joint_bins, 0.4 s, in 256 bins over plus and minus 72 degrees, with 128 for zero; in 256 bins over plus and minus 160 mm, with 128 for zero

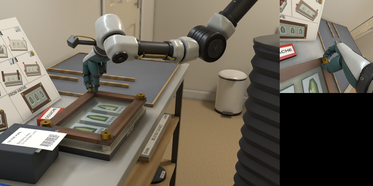R joints 38 8 61 -30 -98 86, 534 -410 69, -1 1 -100, -9 -100 -1, 22, tips 15 28 124, 24 65 126, 6 65 125, -10 43 56, -22 41 51. Torso joints 389. Base. Camera 988 506 434, -53 -77 -35, -83 56 3

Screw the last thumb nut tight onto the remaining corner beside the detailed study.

105 143 165 169 156 55 85 128 127 128 128 130 128 128 130 128 128 126 133 128 126 133 128 128 128 128
